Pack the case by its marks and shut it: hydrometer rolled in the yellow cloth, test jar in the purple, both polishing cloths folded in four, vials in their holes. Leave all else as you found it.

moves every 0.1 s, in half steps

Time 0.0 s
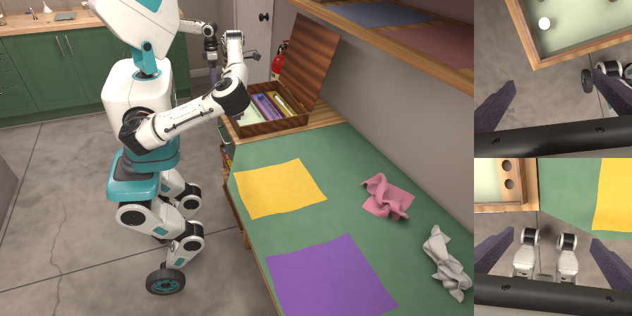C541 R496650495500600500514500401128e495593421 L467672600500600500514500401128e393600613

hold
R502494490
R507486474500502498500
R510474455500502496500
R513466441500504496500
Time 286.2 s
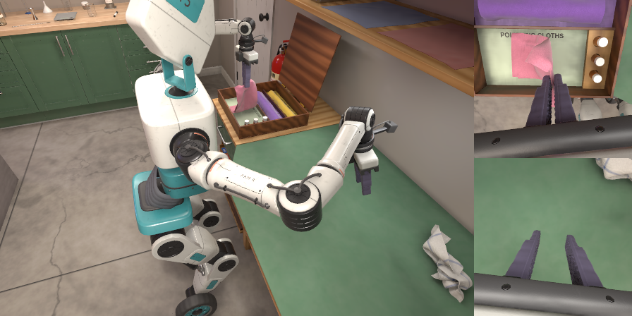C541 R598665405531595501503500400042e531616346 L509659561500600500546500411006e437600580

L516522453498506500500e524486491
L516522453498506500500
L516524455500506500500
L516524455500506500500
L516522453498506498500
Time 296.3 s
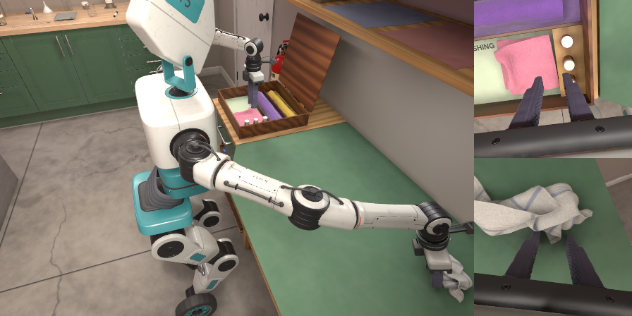C541 R640702350538592492479500402043e540632358 L516673543500600500532500405033e449602578

hold
hold
hold
R500502498
hold
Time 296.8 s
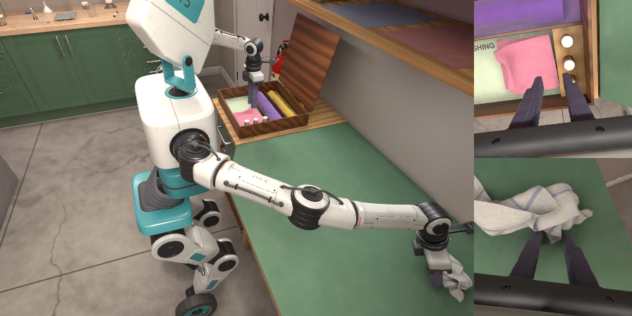C541 R640702350538592492479500402036e540632358 L516673543500600500532500405033e449602578

R500504498500500500494
hold
R500504500500500500494 L500500500
hold
R500504500500500500494
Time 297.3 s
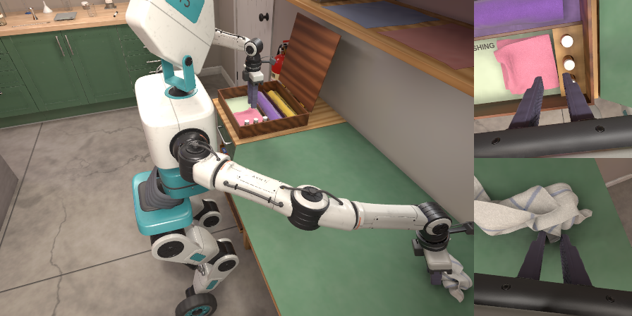C541 R640702350538592492479500402019e540632358 L516673543500600500532500405033e449602578

hold
R500504500500500500494
hold
R500504500500500500495
hold
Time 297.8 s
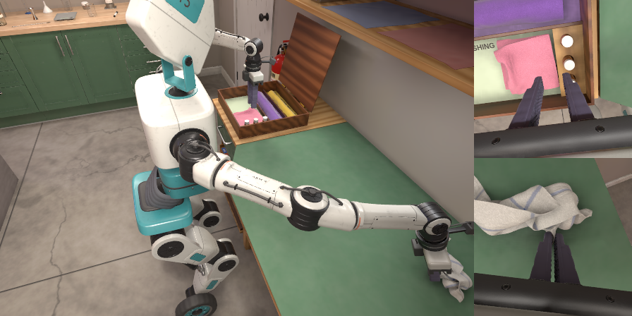C541 R640702350539592492479500402006e540632357 L516673543500600500532500405033e449602578

R502504500500500502495
hold
hold
hold
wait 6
R492488502
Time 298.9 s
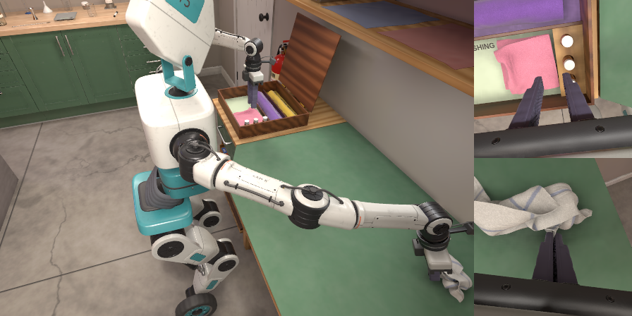C541 R640702350538592492479500402002e540632359 L516673543500600500532500405033e449602578

R480474507500502498500
R474466507500504498500
R476468507500504500500
R486482505
R496494502
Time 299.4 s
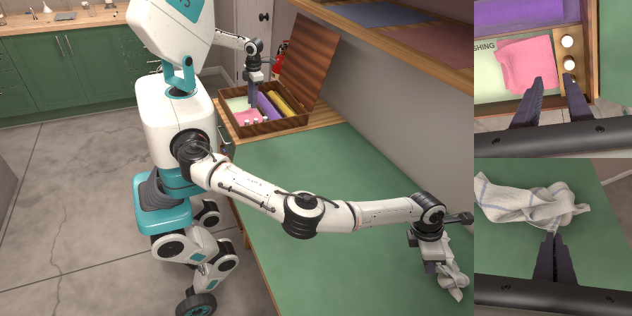C541 R635695352538592490477499403002e535628349 L516673543500600500532500405033e449602578

hold
hold
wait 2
R490486508500498498500
R479470519500498496500
R467454528502496494500
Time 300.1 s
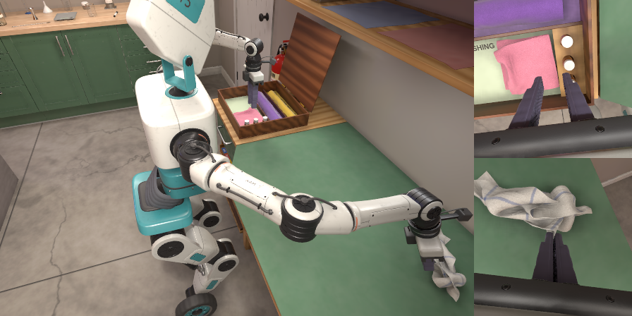C541 R634693353539591490478500403002e532626346 L516673543500600500532500405033e449602578

R462446534502494494500
R456438536502494494500
R452434540502494492500
R452432542502492492500
R452432542500492494500
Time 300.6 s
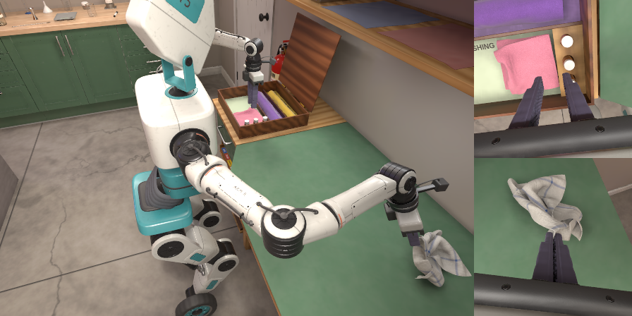C541 R621675364548588494483502401002e522623335 L516673543500600500532500405033e449602578

R452434544500494494500
R452434546502494492500
R454434546502492492500
R456434546502492492500
R458434550502492492500
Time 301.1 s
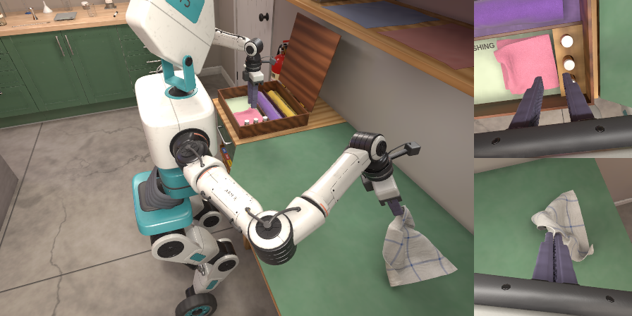C541 R609658375554584497489503401002e516621331 L516673543500600500532500405033e449602578

R458434552502490490500
R458436554502490490500
R458436554502490490500
R459436556502488490500e504476508
R461434556502490490500
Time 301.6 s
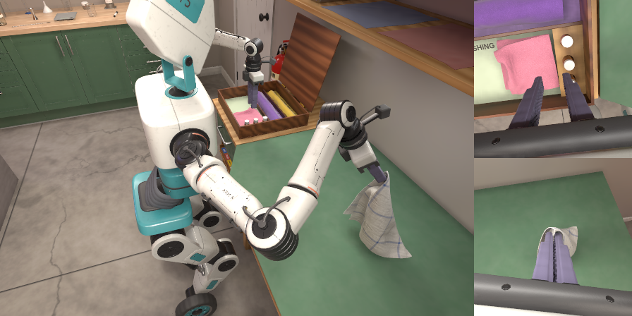C541 R596638391563577504500505400002e516617331 L516673543500600500532500405033e449602578

R459434556504490490500
R459436556504490490500
R461436556502490490500
R461436556502490490500
R459438558502490490500
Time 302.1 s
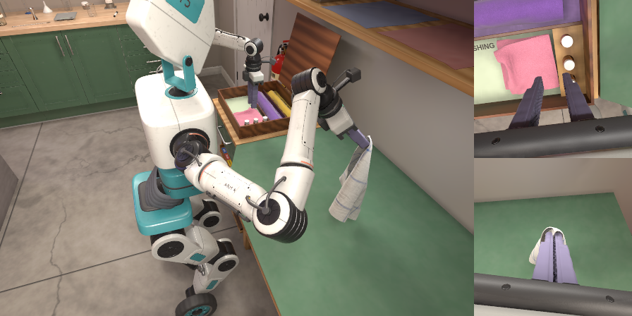C541 R585620406570571511509507401002e520610336 L516673543500600500532500405033e449602578

R461440560501490488500
R461448564502490490500
R461454568504490492500e516460533
R463460574506488494500e514458535
R464464578506488496500
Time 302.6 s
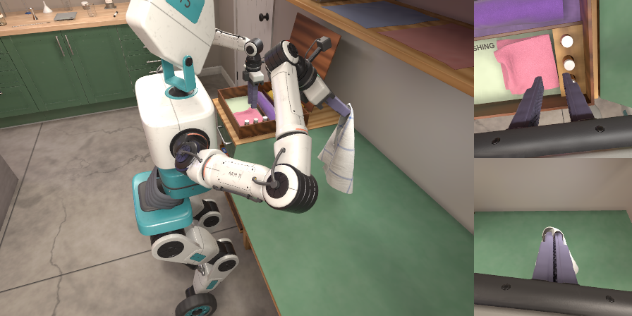C541 R575607422574564519518508402002e525599345 L516673543500600500532500405033e449602578

R464472580508490498500
R464478584508490500500
R464478588508488500500
R464480588508488500500
R464482588508488498500e509464556
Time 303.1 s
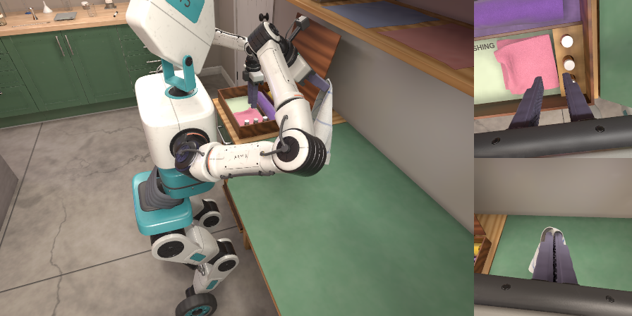C541 R564600445573562530528514405002e530590360 L516673543500600500532500405033e449602578

R464482588508488498500
R464482588506490500500
R464482586506490500500
R468484578508490498500
R473486563508490498500
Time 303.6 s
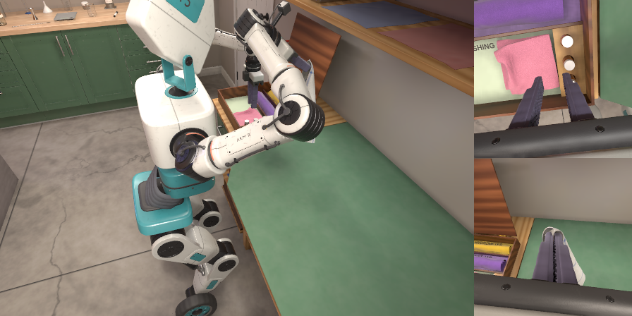C541 R554594470570558541537519409002e531581377 L516673543500600500532500405033e449602578

R480488547
R486492535502496500500
R493496518502496500500
hold
hold
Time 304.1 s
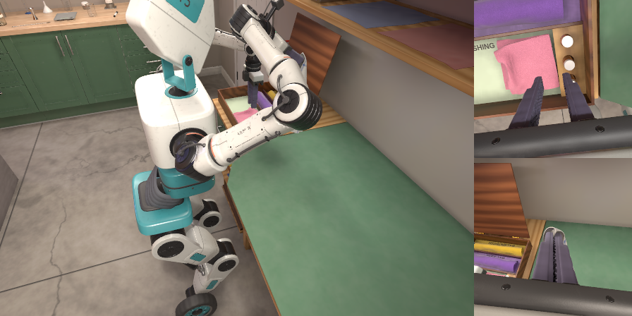C541 R550593478568557545541522411002e531579382 L516673543500600500532500405033e449602578

hold
hold
hold
hold
hold
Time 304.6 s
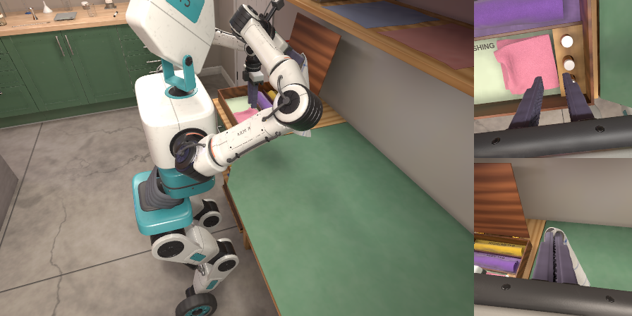C541 R550593478568557545541522411002e531579382 L516673543500600500532500405033e449602578

hold
hold
hold
hold
hold
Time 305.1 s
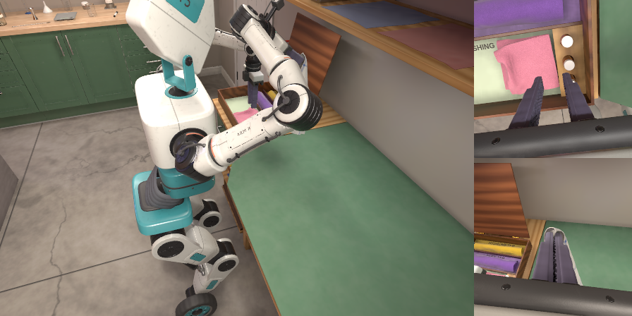C541 R550593478568557545541522411002e531579382 L516673543500600500532500405033e449602578

hold
hold
hold
hold
hold
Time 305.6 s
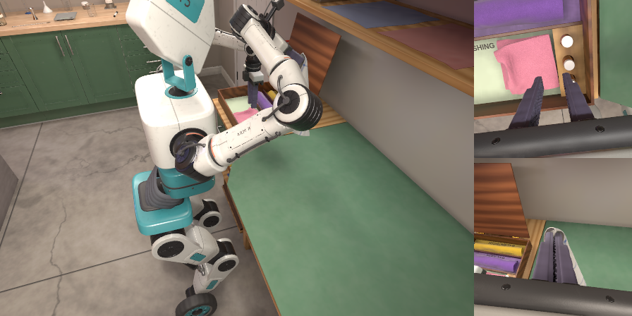C541 R550593478568557545541522411002e531579382 L516673543500600500532500405033e449602578

hold
hold
hold
hold
hold
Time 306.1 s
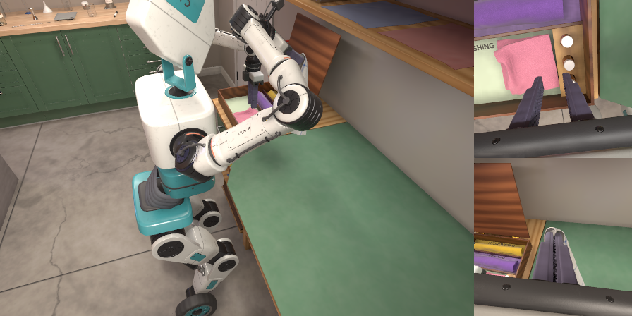C541 R550593478568557545541522411002e531579382 L516673543500600500532500405033e449602578

hold
hold
hold
hold
hold
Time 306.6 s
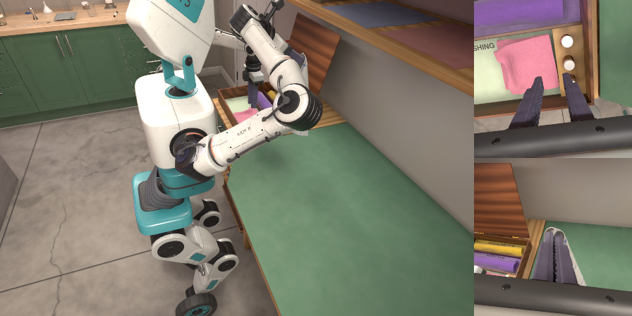C541 R550593478568557545541522411002e531579382 L516673543500600500532500405033e449602578

hold
hold
hold
hold
hold
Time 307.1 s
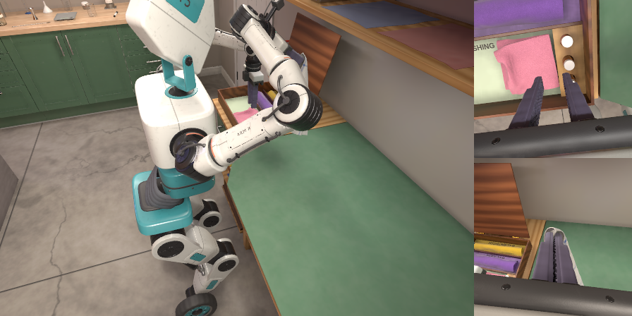C541 R550593478568557545541522411002e531579382 L516673543500600500532500405033e449602578

hold
hold
hold
hold
hold
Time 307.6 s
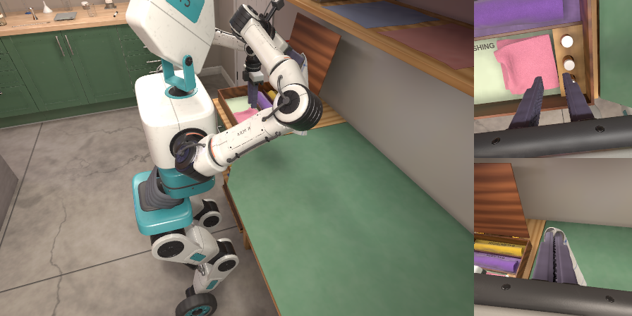C541 R550593478568557545541522411002e531579382 L516673543500600500532500405033e449602578

hold
hold
R488512507500500502500
R477526515498500506500
R469538521498500510500
R461544526499500514500
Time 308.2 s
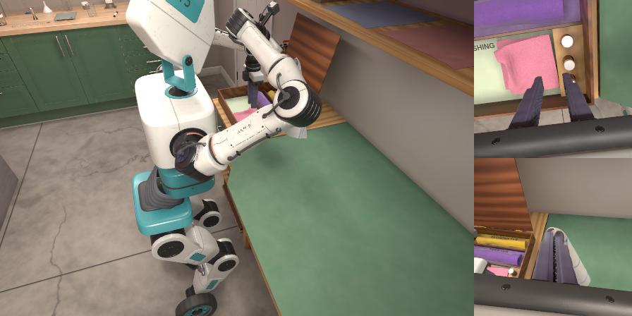C541 R545599482565561545539523411002e532579385 L516673543500600500532500405033e449602578

R457550528499500516500
R455554526499500516500
R463558520499500516500e505506522
R472560509499500516500e507510514
R486562497495506516500
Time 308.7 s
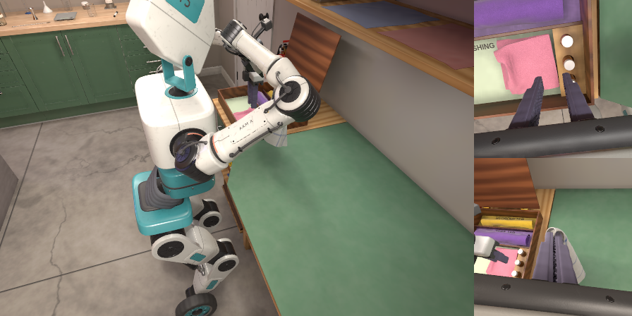C541 R535614486556571543534527410002e533580393 L516673543500600500532500405033e449602578

R495562484493512514500
R505564472491514512500
R514566463489516513500
R520566459489516513500
R522564457491516512500
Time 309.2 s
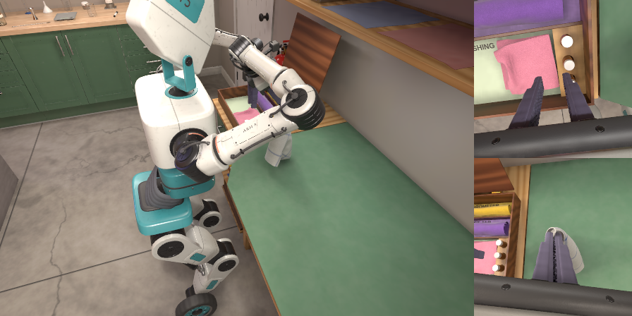C541 R538632478552581528518521404002e537586393 L516673543500600500532500405033e449602578

R522562455491514514500
R522562455491512514500
R524560455493510514500
R526558455495508514500
R528556453495508514500e508532454
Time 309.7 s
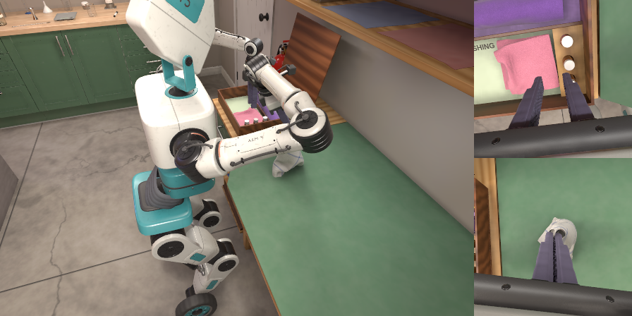C541 R545649465542589517506516402002e541595384 L516673543500600500532500405033e449602578

R528554451495506514500
R526552451495506514500
R528554453495506514500
R528554453495508514500
R528552451495508514500
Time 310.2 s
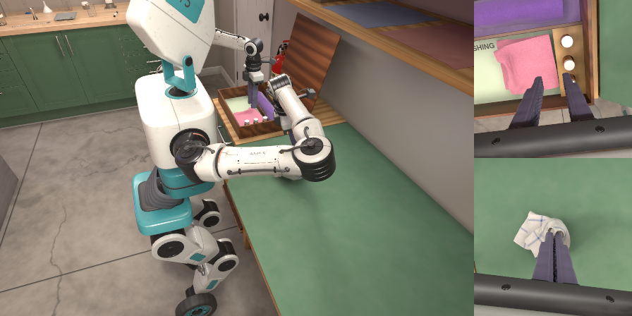C541 R553664452530595511498512401002e542605371 L516673543500600500532500405033e449602578

R528550451497506514500
R530550451497504514500
R530550451499500516500
R530548451501498516500
R530546451501498516500
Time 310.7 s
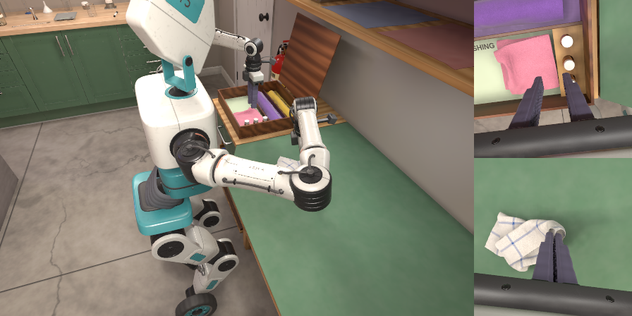C541 R561678438516598509496510401002e540616359 L516673543500600500532500405033e449602578

R530546451499498516500
R530546451501498516500
R530546451501498514500
R526540457501498514500 L500500500
R520532465501498512500e494506490
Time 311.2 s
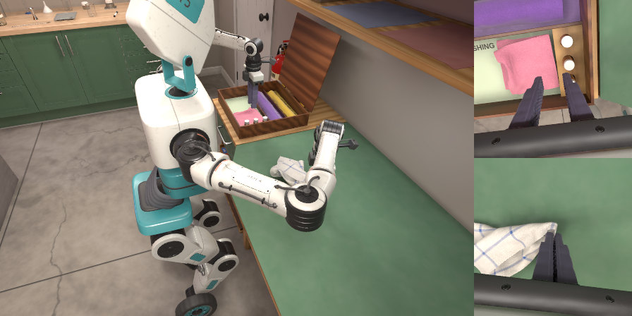C541 R569690425500599510496510401002e536623351 L516673543500600500532500405033e449602578

R517524471500498508500
R513516479500498504500
R506510490498500502500
hold
R500500500500500500500
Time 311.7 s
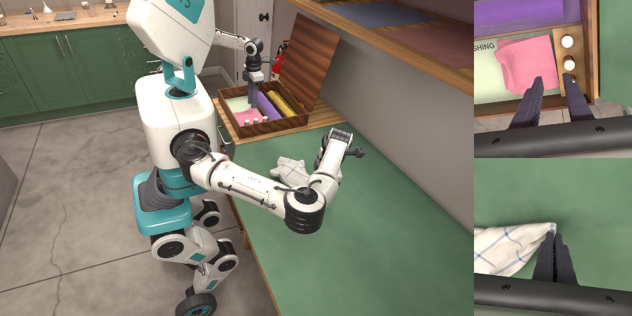C541 R571693422497599510497510400002e535624350 L516673543500600500532500405033e449602578

hold
hold
R500500500504498500500 L505502482500498500500
R500502500508494502500 L512504461500494500500
R502504500512490501500 L519506441500490500500
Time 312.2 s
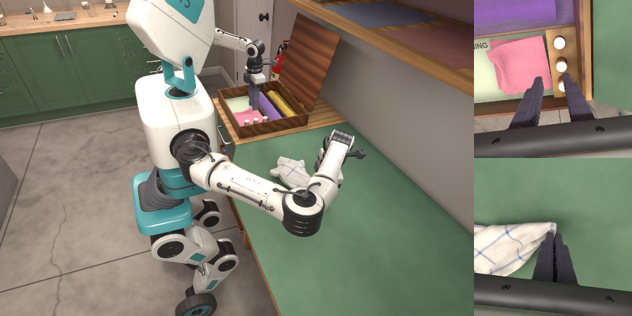C541 R571693422496599514500514401002e534624349 L518673538500600500535500406033e452602577

R502504500514488501500 L523506429500488500500
R502504500518488501500 L526508419500486500500e558476465
R500504500518486503500 L528508415500484498500e564476457
R500504500518486503500 L530508413500484498500e564482455
R500504502518486501500 L528508413498486500500e562486451
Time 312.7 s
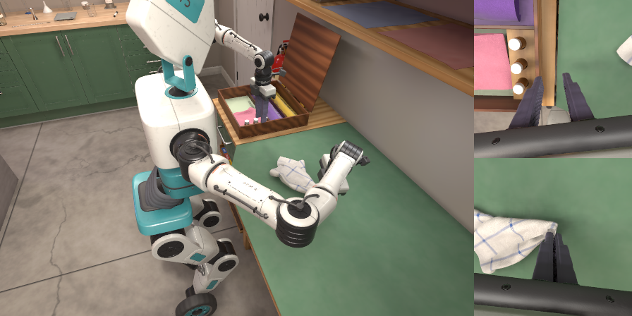C541 R571694422491595529512530405002e531627344 L525676515500600501547501412033e469596566

R500504500518486501500 L528508413498486500500e562488445
R500502500516488501500 L528508411498486498500e559492441
R500502500510492502500 L530512413498486498500e557496439
R500500500506496502500 L530516415498484500500e555500435
R500500500504498500500 L530518417500486500500e553504431
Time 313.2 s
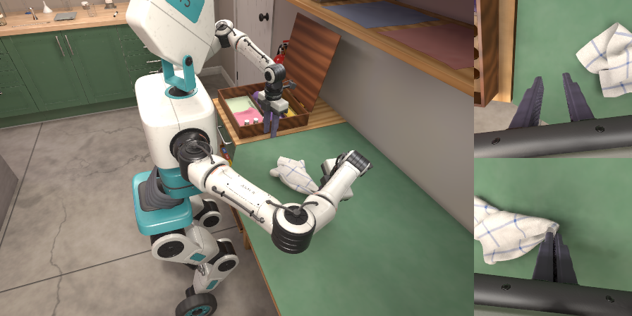C541 R571695422487592538519540410002e528628341 L533679491499600500560501420033e486594549

L530522417500488498500e549510432
L530528417498490498500e545514430
L532532420498490498500
L532532420500488498500
L532530420500488498500
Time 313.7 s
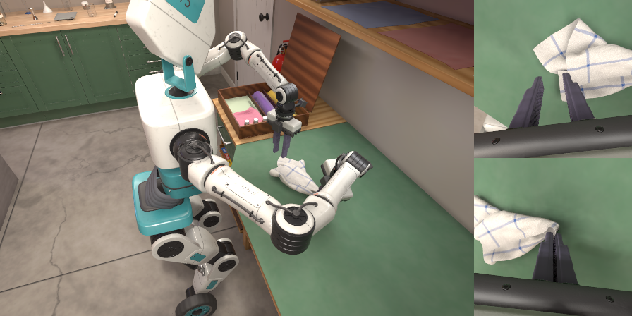C541 R571695422488591538520540411002e528629341 L542687468500600501568501427033e499599529

L529528429498490500500
L523524441498492500500
L518518457e510512455
L513512469500496498500e505506468
L507506484
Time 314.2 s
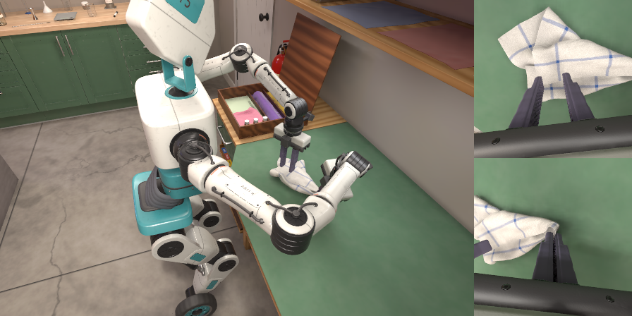C541 R571695422488591538520540411002e528629341 L547692455500600500572500431033e504605514

hold
hold
hold
L500506500
L500514502
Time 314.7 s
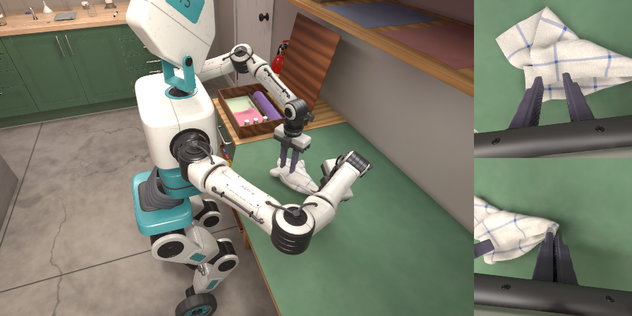C541 R571695422488591539520540411002e528629341 L547693455500600500572500431033e504605513

L498522504
L498526504
L498528502
L498528502
L498522502
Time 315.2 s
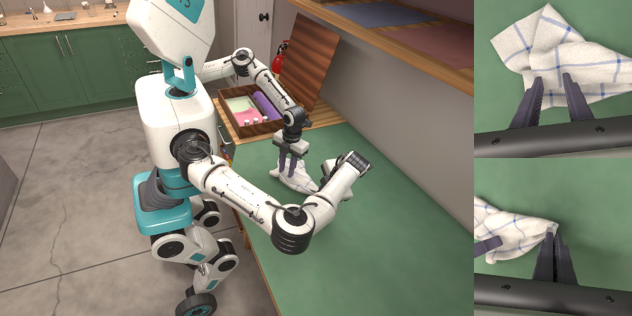C541 R571695422488591539520540411002e528629341 L547700456500600500572500431033e505609514

L500514502498500498497
L500506500500500498496
L500502500500500500509
hold
hold
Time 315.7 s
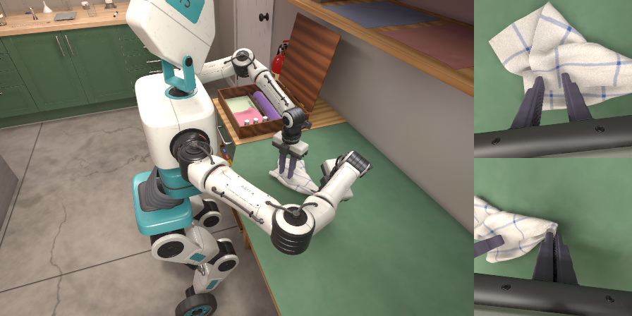C541 R571695422488591539520540411002e528629341 L547701456500600500572499431030e505610514

hold
hold
hold
L500502502
L500506500
L500506500
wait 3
L500504500500500500495
hold
hold
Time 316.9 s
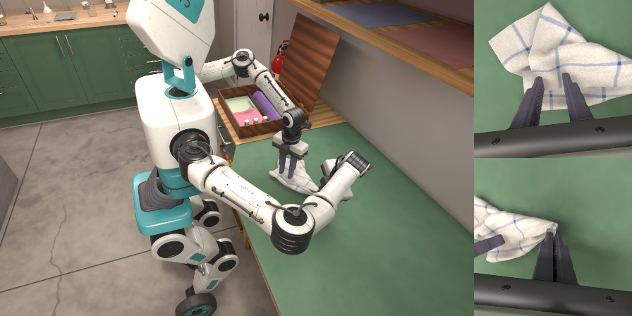C541 R571695422488591539520540411002e528629341 L547702456500600499572499431032e505610514

hold
hold
L500504500
L500504500500500500495
hold
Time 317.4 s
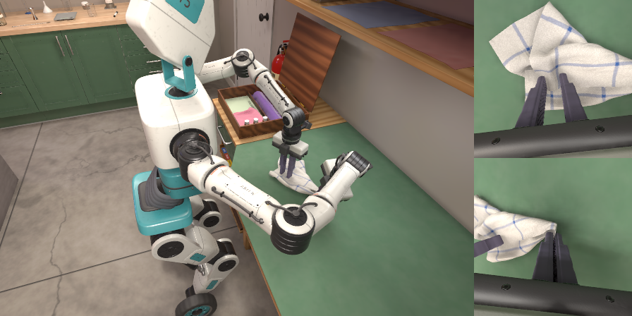C541 R571695422488591539520540411002e528629341 L547702456500600500572500431023e505610514

L502504498500500500495
hold
L504504496500502498495
hold
L504504496500500500496
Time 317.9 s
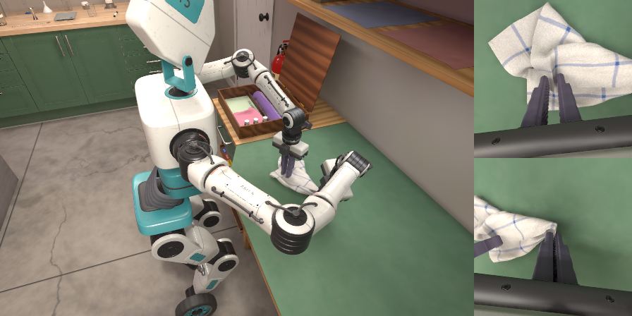C541 R571695422488591539520540411002e528629341 L547702456501600500572500431010e505610514

L504504496
L504504496498500500497
L504504496498500498500
L504504496498500498495
hold
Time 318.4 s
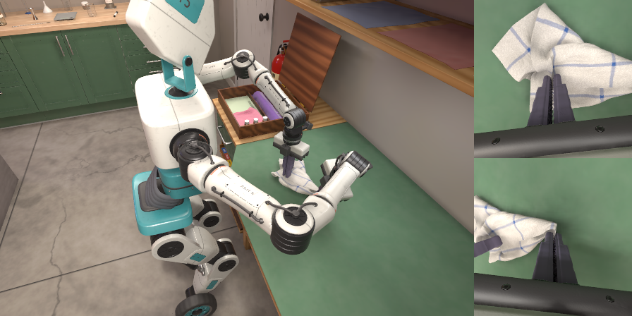C541 R571695422488591539520540411002e528629341 L548702455500600500572500431004e506611513

L504504496
hold
L504504496
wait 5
L502504498500500500510
L500504498500500500505
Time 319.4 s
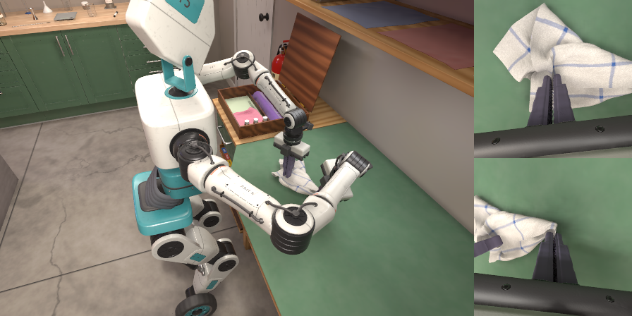C541 R571695422488591538520540411002e528629341 L548702455500600500572500431003e506611513

L500504500498500498509
L500504500
L496504504500500500506
hold
L496504504500500502507
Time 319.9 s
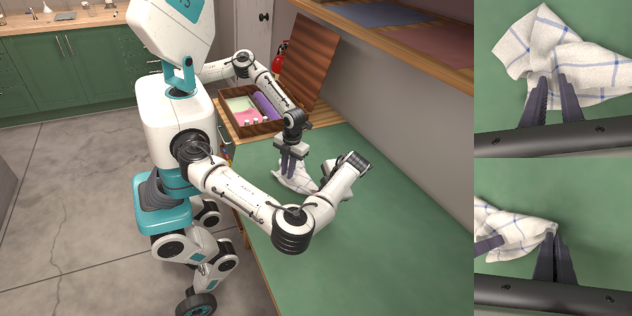C541 R571695422488591539520540411002e528629341 L548702455501600499572499431018e506611514

L494502506
L494504506500500500507
hold
L496504502
hold
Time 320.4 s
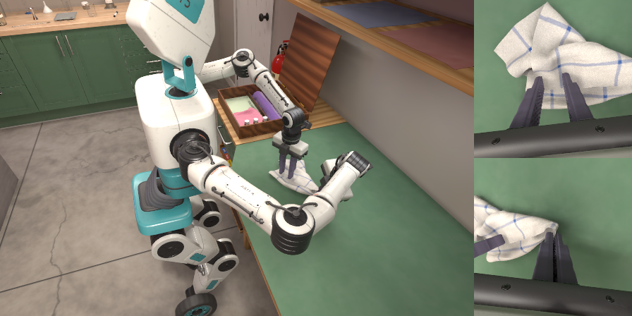C541 R571695422488591539520540411002e528629341 L547702456501600499572499431032e505610515

hold
hold
L500482500502502502500
L498466502502504502500
L498464502500512502500
L496474504500522502500
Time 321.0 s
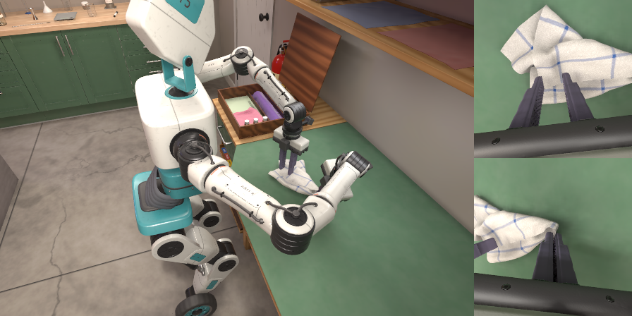C541 R571695422488591539520540411002e528629341 L547696457500600500567500426032e505608515

L496484504500528500500
L496492504500534500500
L496496504500536500500
L494498504500536500500e498496506
L494500506500536500500
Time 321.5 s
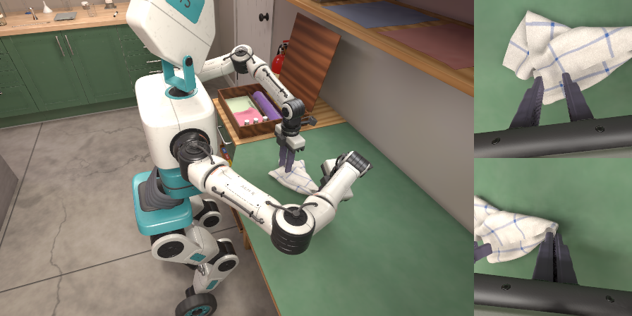C541 R571695422488591539520540411002e528629341 L545694458500600500543500410032e504608518

L496498506500536500500
L496498506500534500500
L494498506500534500500
L494500504500536502500
L496498506500536502500
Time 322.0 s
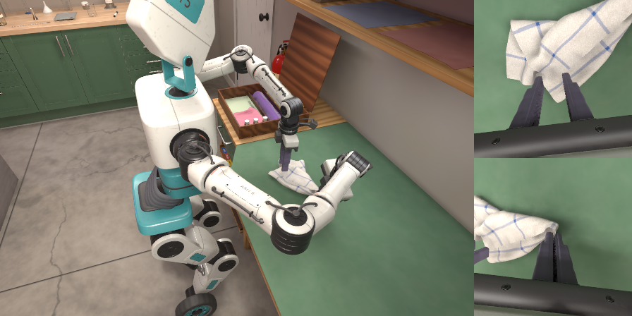C541 R571695422488591539520540411002e528629341 L544693459499600500506500400032e504609520

L496498506500536500500
L494498506500536500500e498496506
L494500504500536500500
L494498506500534500500
L494498506500534500500
